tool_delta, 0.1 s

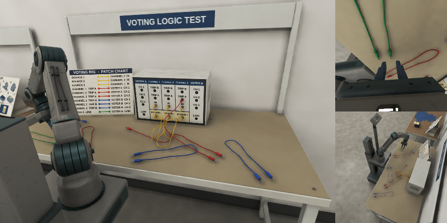R -579 485 962, 45 87 -21, 41 1 91, 27. Base. Camera 544, -2 39 92, 100 4 0

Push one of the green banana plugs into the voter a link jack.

R511499522 B500500500
